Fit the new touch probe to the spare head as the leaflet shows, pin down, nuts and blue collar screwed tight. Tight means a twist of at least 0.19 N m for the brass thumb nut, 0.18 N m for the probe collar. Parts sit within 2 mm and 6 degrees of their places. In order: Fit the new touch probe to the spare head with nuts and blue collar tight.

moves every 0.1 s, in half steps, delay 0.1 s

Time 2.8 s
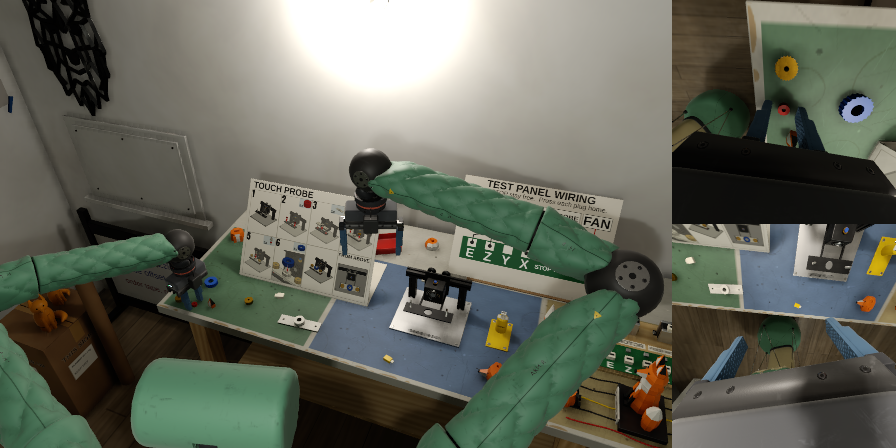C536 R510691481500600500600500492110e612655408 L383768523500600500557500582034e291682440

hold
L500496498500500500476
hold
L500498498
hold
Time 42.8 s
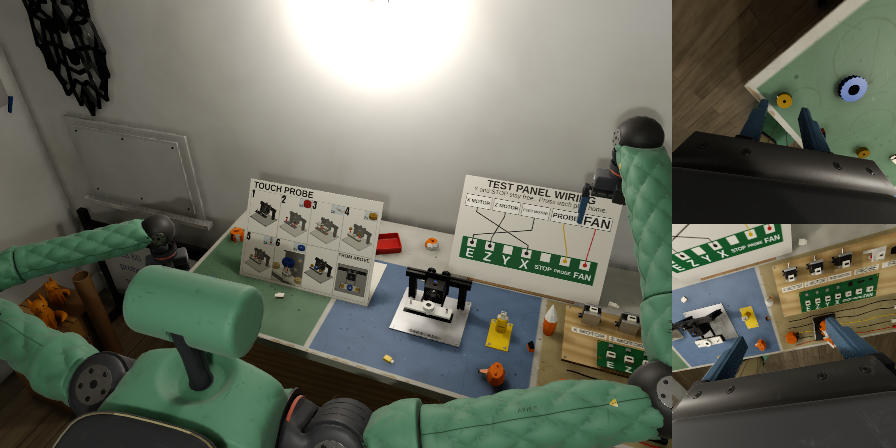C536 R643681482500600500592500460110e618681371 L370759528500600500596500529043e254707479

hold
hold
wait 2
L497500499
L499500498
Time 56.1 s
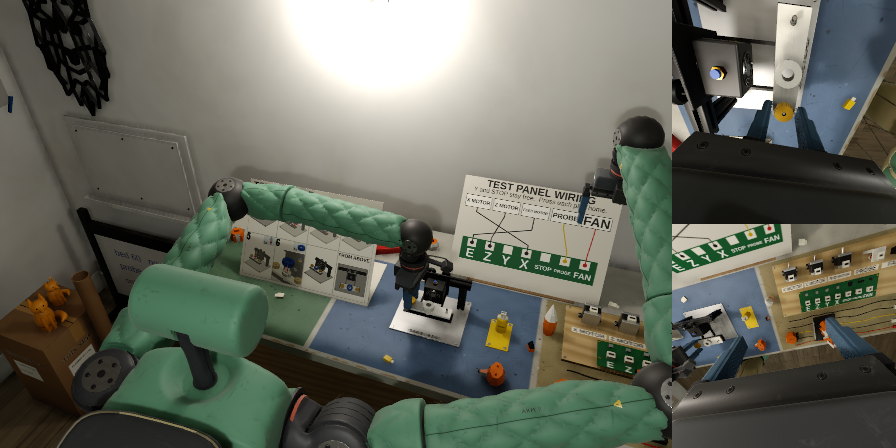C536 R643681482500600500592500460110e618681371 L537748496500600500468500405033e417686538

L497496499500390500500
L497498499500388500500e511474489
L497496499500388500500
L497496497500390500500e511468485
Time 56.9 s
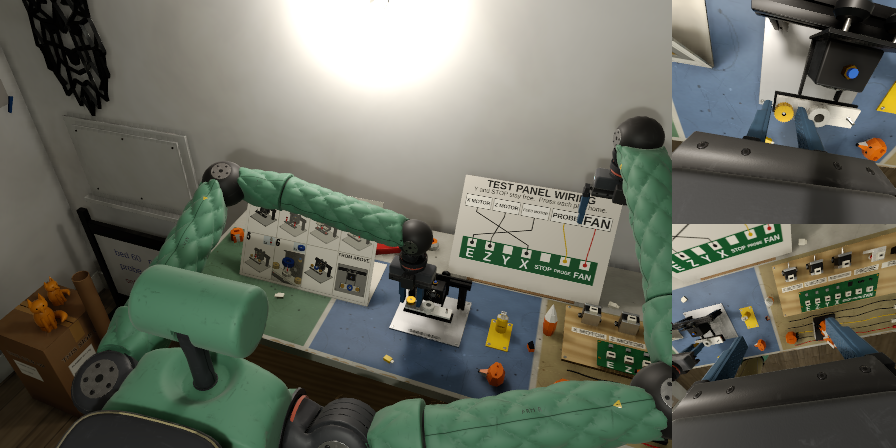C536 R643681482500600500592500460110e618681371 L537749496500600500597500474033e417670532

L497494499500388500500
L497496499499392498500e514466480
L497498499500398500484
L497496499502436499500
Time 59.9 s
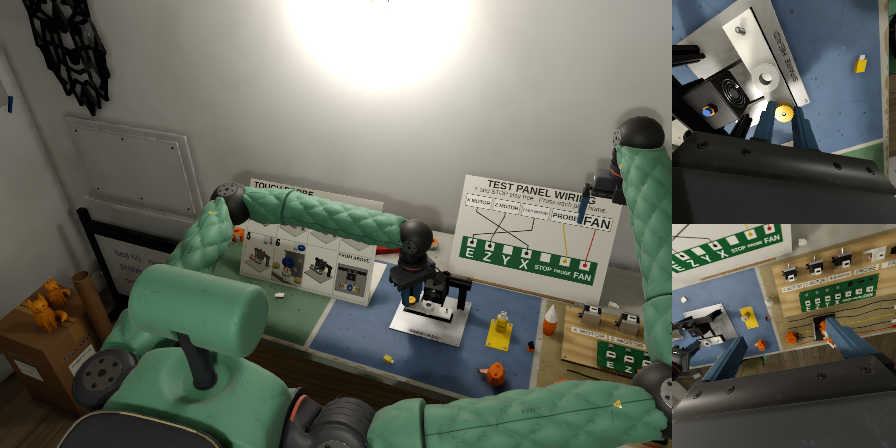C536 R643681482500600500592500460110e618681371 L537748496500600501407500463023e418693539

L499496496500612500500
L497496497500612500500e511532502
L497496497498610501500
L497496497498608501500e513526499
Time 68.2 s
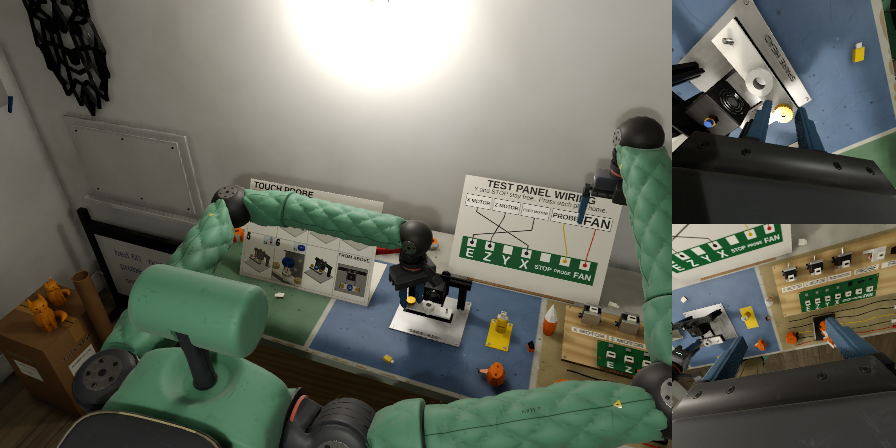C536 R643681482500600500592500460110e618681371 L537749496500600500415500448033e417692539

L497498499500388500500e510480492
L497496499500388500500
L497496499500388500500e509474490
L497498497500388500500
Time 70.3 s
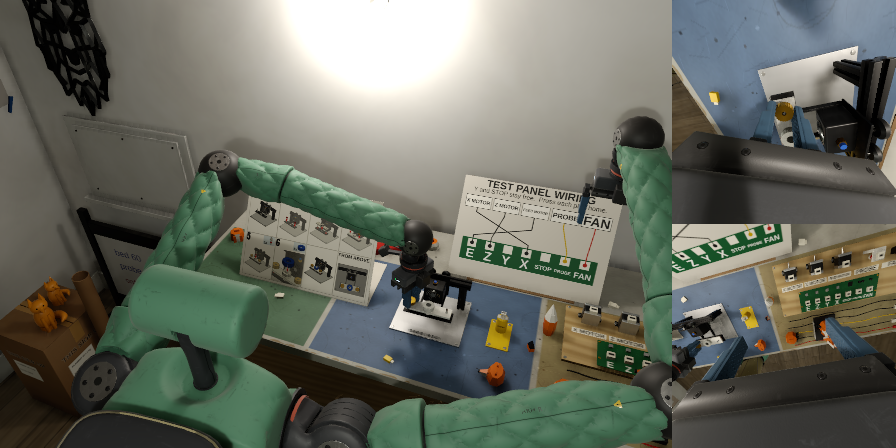C536 R643681482500600500592500460110e618681371 L537749496500600500576500565024e418662528

hold
L496498500500542500500e511524507
L496498500500586500500
L496498500500602500500e510552520
L497498499500602500500
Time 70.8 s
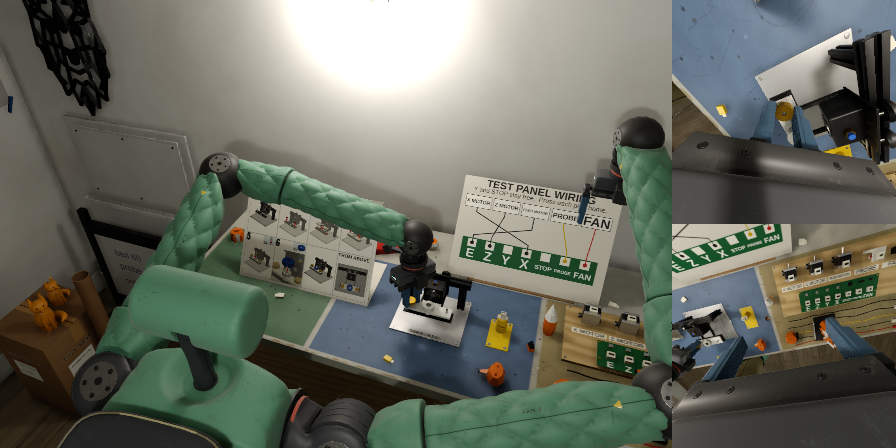C536 R643681482500600500592500460110e618681371 L537749496500600500595500531023e417667531

L497498499500606500500
L497496499500606500500e511554517
L497496499500604500500e511544513
L497496499500604500500
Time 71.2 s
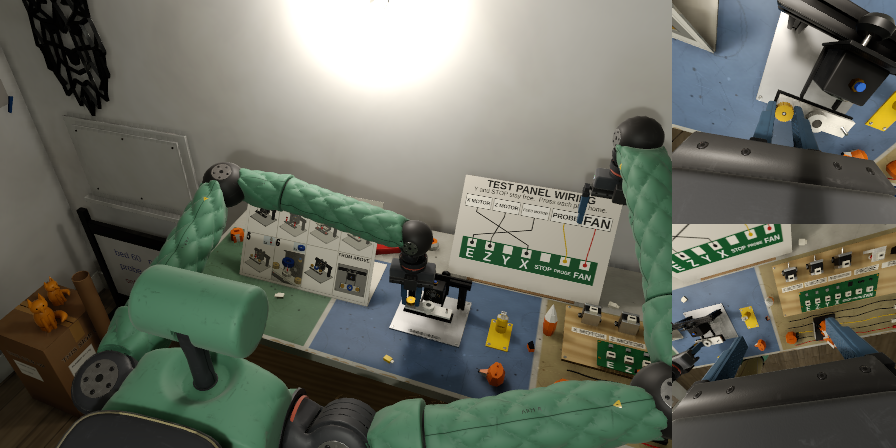C536 R643681482500600500592500460110e618681371 L536749496500600500590500456023e417676535

L497496499500604500500e511546511
L499496498500602500500
L499496498500600500500e513538506
L499496498500602500500
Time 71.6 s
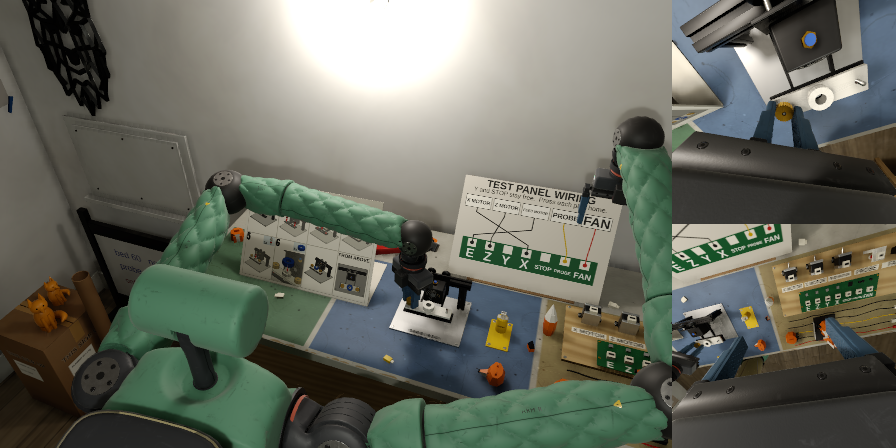C536 R643681482500600500592500460110e618681371 L536749496500600500534500406023e417683537

L499496498500602500500e513538506
L499496498498602501500
L499496498498604501500e512536504
L499496498500604500500
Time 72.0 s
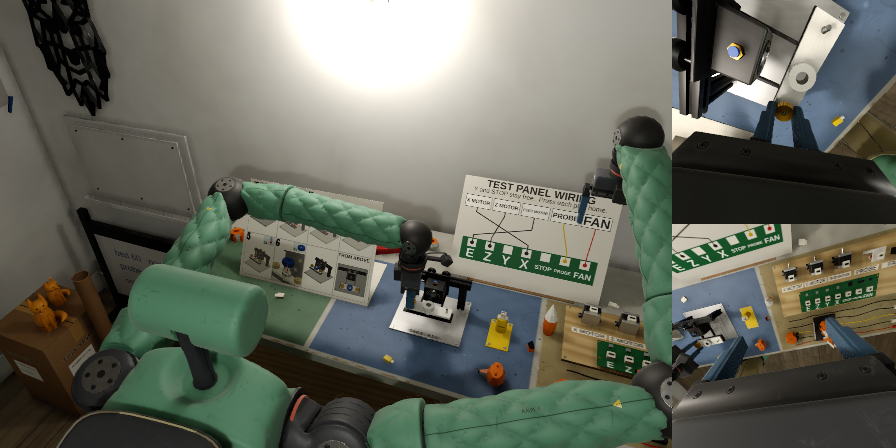C536 R643681482500600500592500460110e618681371 L536749496500600500459500409023e417690539

L499496496499602498500e511530502
L499496496500602500500
L499496496500602500500
L499496496498600501500e513532501
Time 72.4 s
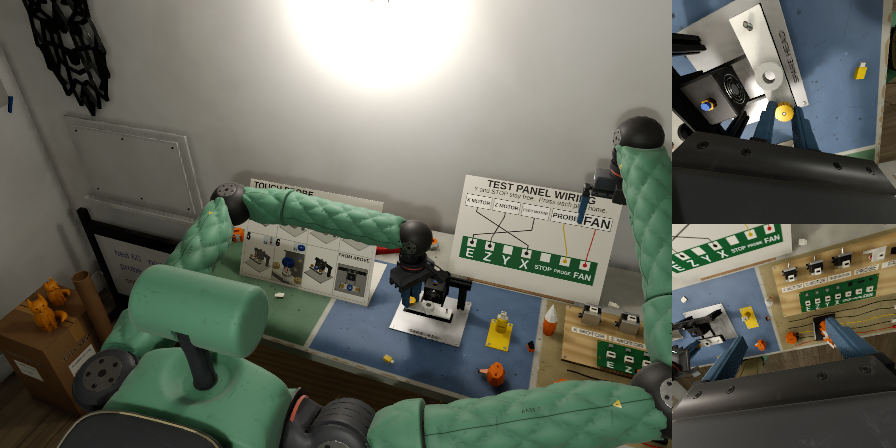C536 R643681482500600500592500460110e618681371 L537749496500600501408500462023e418695540

L499496496498586501500
L499496496498568501500
L499496496500562500500
L496496495500558500500e510514498
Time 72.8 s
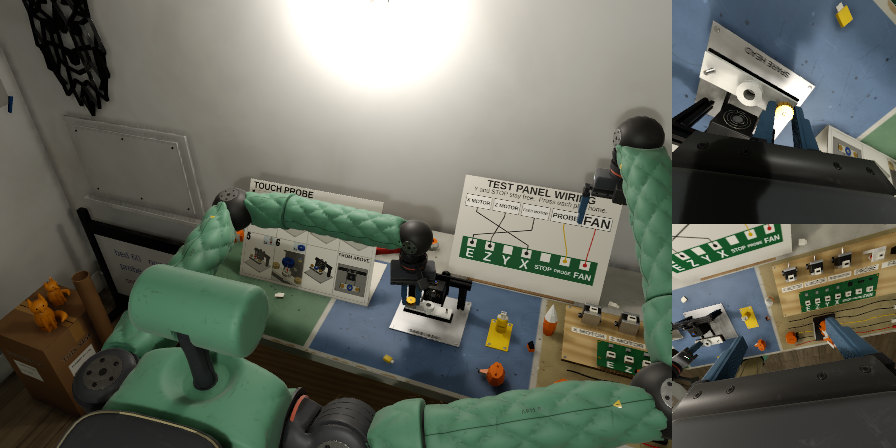C536 R643681482500600500592500460110e618681371 L537749496500600500402500521023e418699540

L496496495500544500500
L496496495500530500500
L497496499500492500500
hold
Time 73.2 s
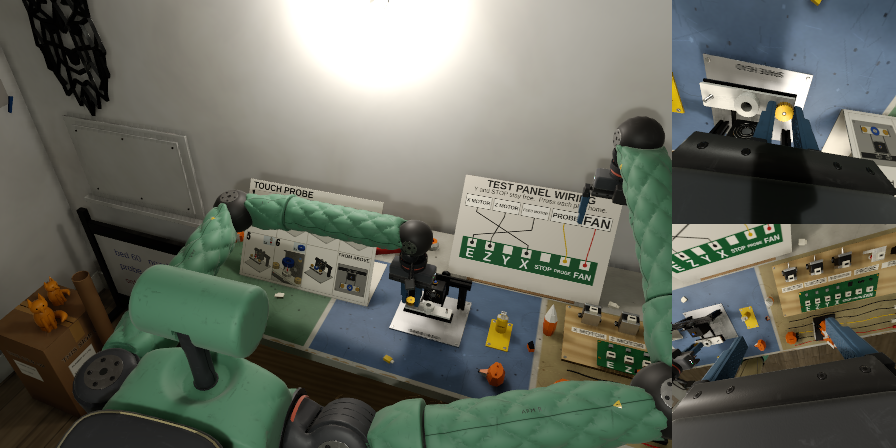C536 R643681482500600500592500460110e618681371 L537749496500600500411500545024e418699540

hold
hold
hold
L497496499500514500500
L497496499500526500500
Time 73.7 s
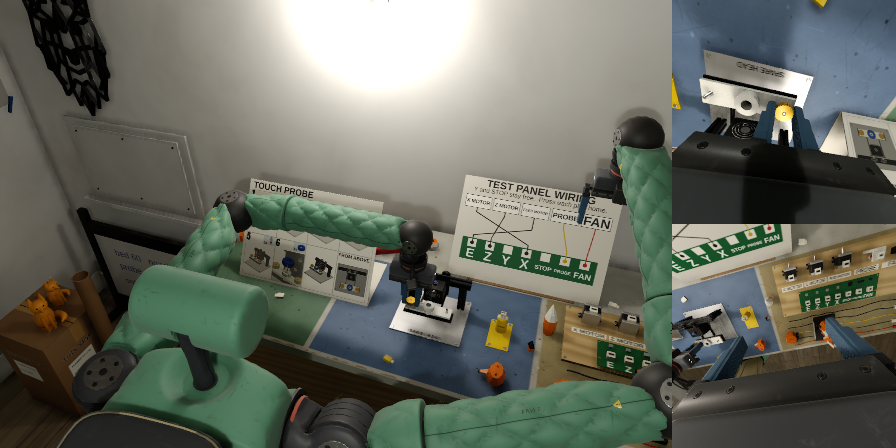C536 R643681482500600500592500460110e618681371 L537749496500600500408500540023e418699540

L497496497500522500500
hold
hold
L497496497500502500510
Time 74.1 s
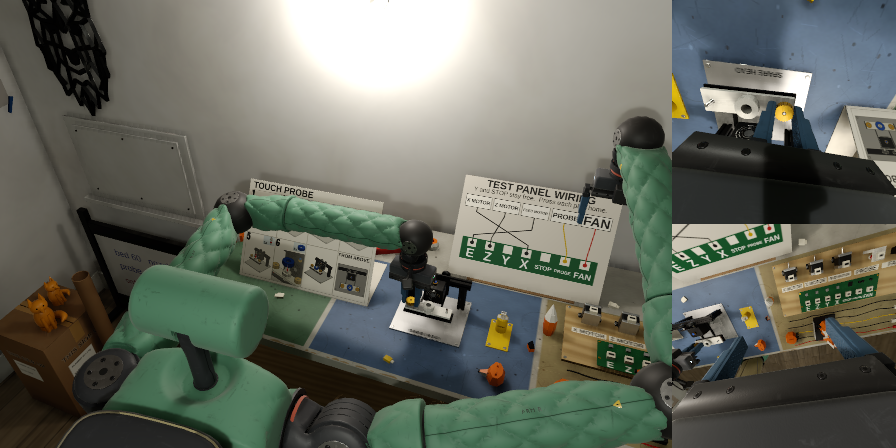C536 R643681482500600500592500460110e618681371 L537749496500600500413500550024e418700540

hold
hold
hold
hold
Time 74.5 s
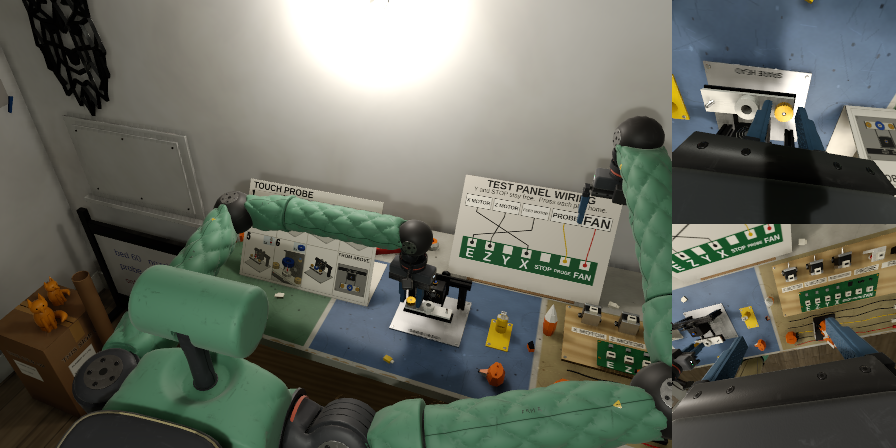C536 R643681482500600500592500460110e618681371 L537749496500600500414500551034e418700540

hold
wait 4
L499468498e509486495
L491442499500498500510
R497496497 L456444508502484499500
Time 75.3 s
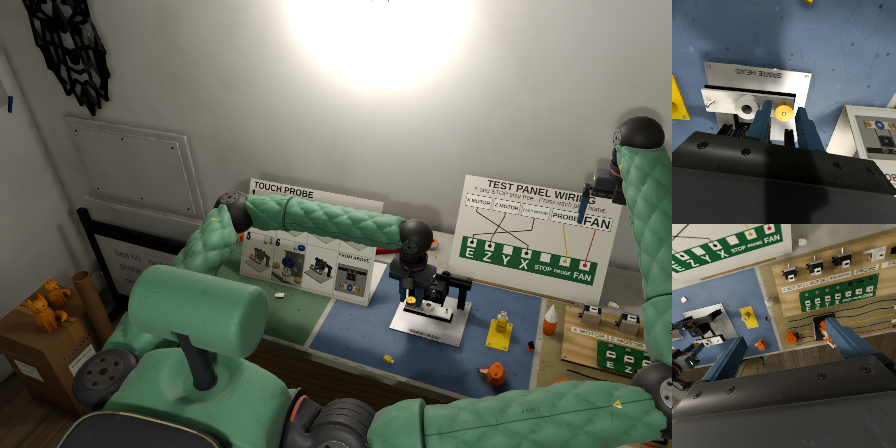C536 R643681482500600500592500460110e618681371 L537745496500600500414500551034e418696540

L416466517500470500500
L394482525500464500500e409494526
L392492526500462500500e406496523
L391498524500462500500e403500520
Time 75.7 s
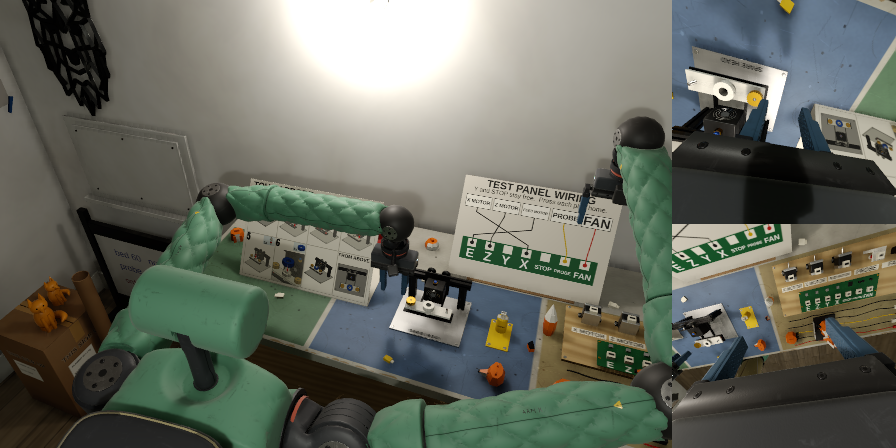C536 R642681482500600500592500460110e618681371 L519739500500600501405500531044e398693545

L393500521498462501500e401504516
L391502522498462501500e397502511
L390504525500462500500e396506507
L391502524501462502500e399510504
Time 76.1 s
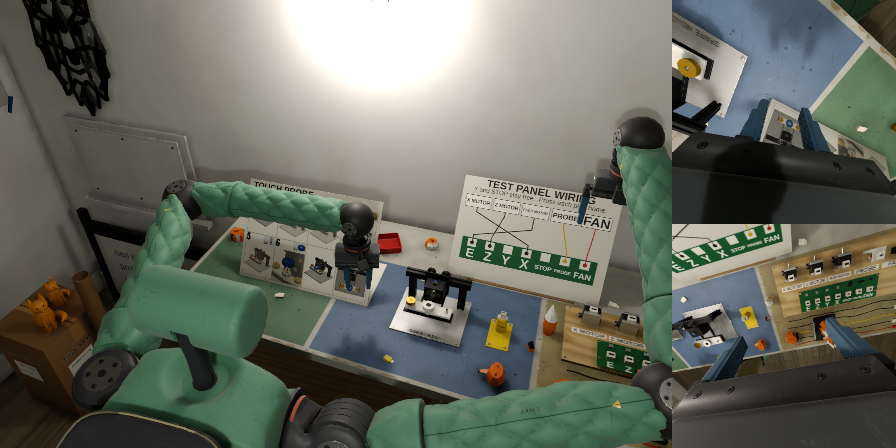C536 R643681482500600500592500460110e618681371 L497739505501600500400501504044e374693547

L390502525499460503500e395508499
L391504524498462501500e393508494
L391504524500462500500e391508488
L389502523501462502500e393510483
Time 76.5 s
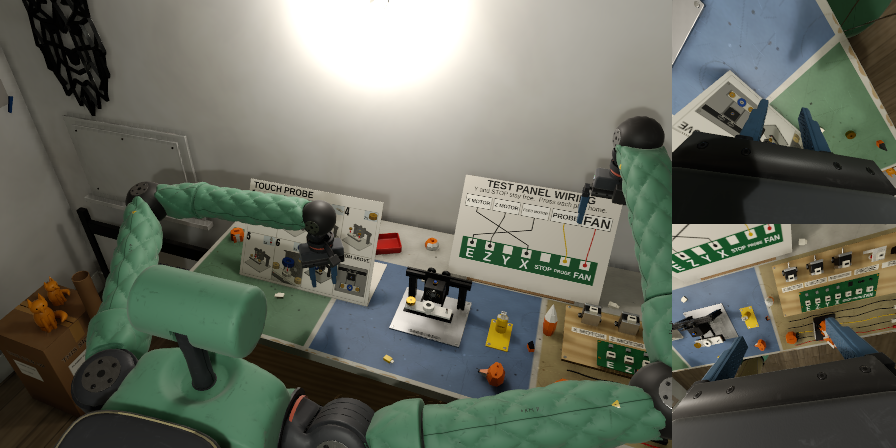C536 R643681482500600500592500460110e618681371 L474740511500600500403500475044e349693545

L391502524501462502500e393512478
L391502524500462500500e389512472
L391502524500462500500e387514466
L390506525498462501500e391518460
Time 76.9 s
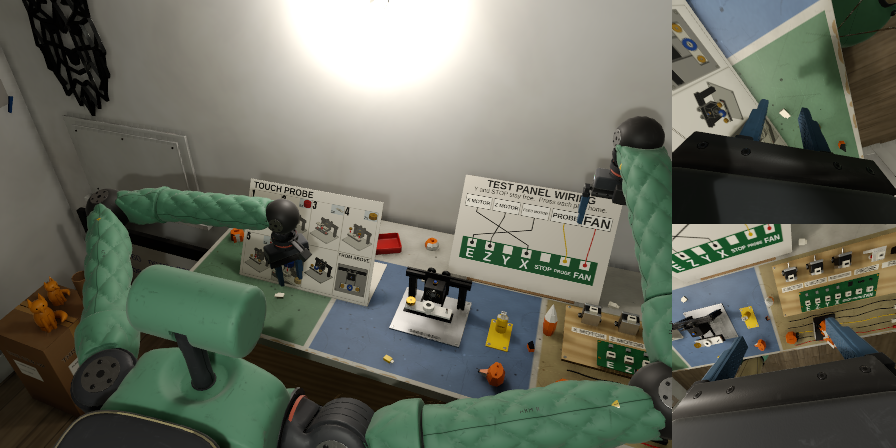C536 R643681482500600500592500460110e618681371 L451742516500600501414501449044e324695538

L393514523498462501500e394524457
L403532520501464502500e407528458
L412550521501462502500e416536459
L438558513500462500500e442536471
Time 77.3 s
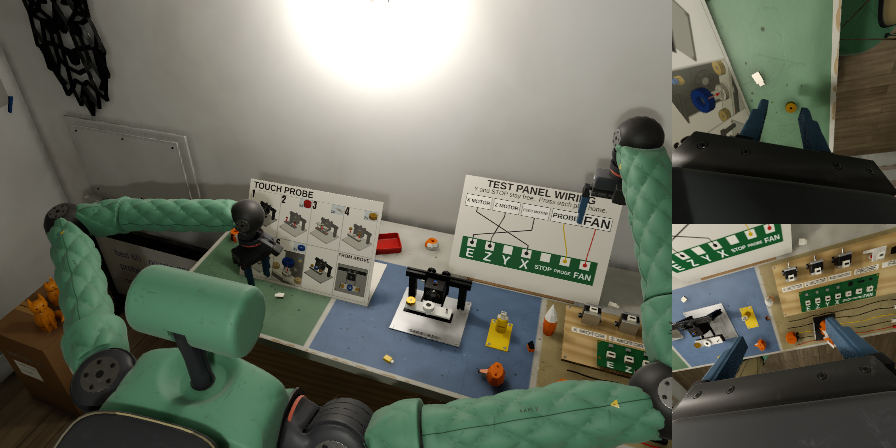C536 R643681482500600500592500460110e618681371 L429747521500600500432500427044e301701528

L468558506500464500500
L489544500501478502500
L497530499
L497514499
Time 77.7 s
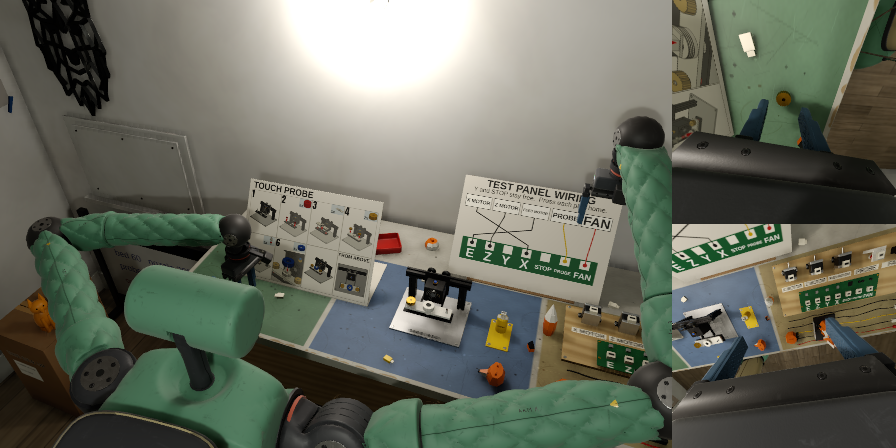C536 R643681482500600500592500460110e618681371 L423757522500600500449500414044e297705526

hold
hold
hold
L497518499499500498500
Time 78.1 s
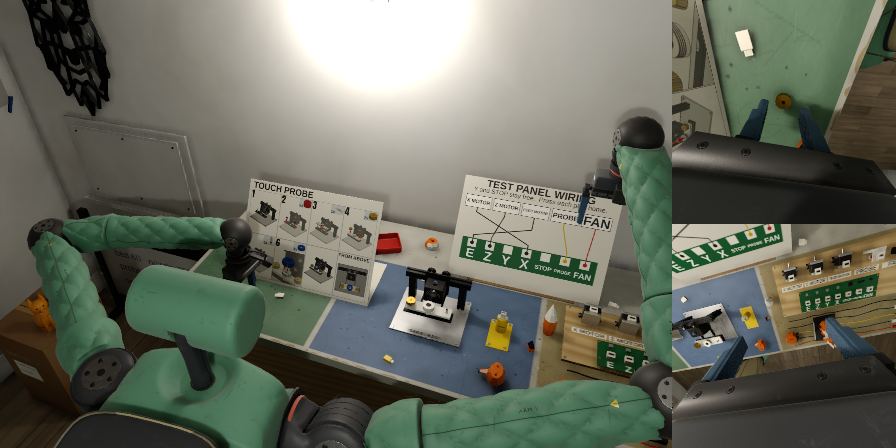C536 R643681482500600500592500460110e618681371 L423760522499600500449500414044e297706526

L497538499
L497540499
L497526499
L497512499
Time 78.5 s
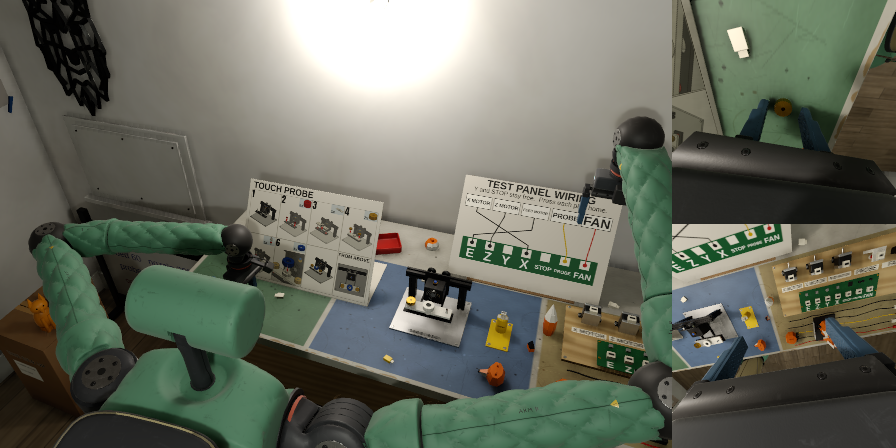C536 R643681482500600500592500460110e618681371 L423767522500600500449500414044e297710526

hold
hold
L497498499500500500474
hold
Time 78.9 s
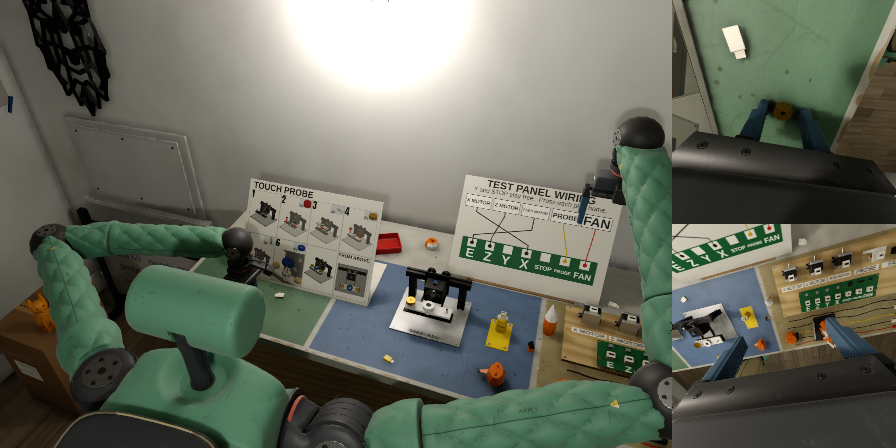C536 R643681482500600500592500460110e618681371 L423768522500600500449500414044e296711526

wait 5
L497498499500500500490
hold
hold
hold
hold
L497474499e505484502
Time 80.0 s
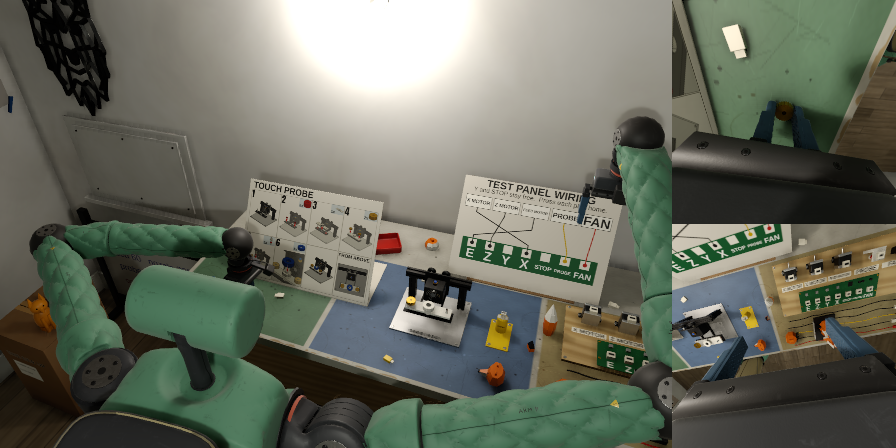C536 R643681482500600500592500460110e618681371 L422768522500600500449500414024e296711526

L501446497500496500500
L513422495502484499500
L526412490500472500500
L552416485500464500500e563450532
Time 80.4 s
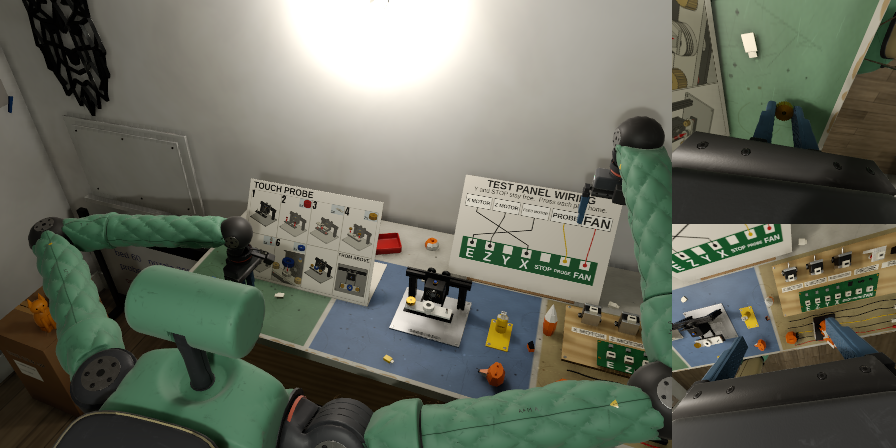C536 R643681482500600500592500460110e618682371 L426753522500600500459500409024e300703528

L573436479500462500500e587452542
L589454475500462500500e603456546
L594468473499464498500e613462543
L596480472499464498500e611470539
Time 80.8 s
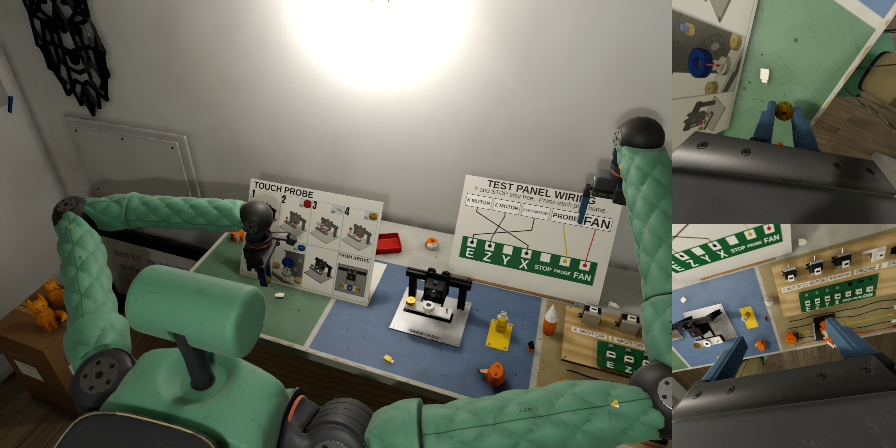C536 R643681482500600500592500460110e618681371 L444743517499600500485500401024e319692536

L599486469499462498500e619472536
L598490471500462500500e619478532
L598492471502464499500e619478526
L598494471501464497500e616480518
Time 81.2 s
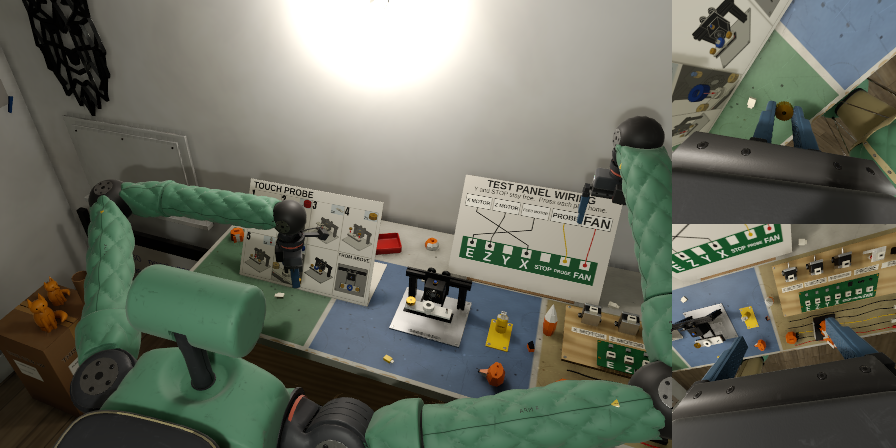C536 R643681482500600500592500460110e618681371 L466741511499600500514500401024e344686542

L598492471501464497500e614480513
L600492471499462498500e618478507
L600494471499462498500
L598492471499464498500
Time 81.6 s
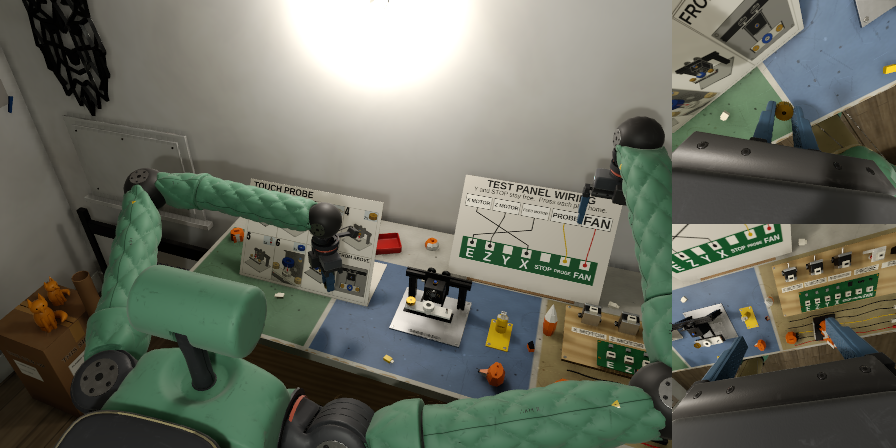C536 R643681482500600500592500460110e618681371 L488740505499600500541500409024e368680544

L596492472502464499500
L596492472502464499500e613484487
L600492471501464497500e613482481
L600492471499464498500e609488478
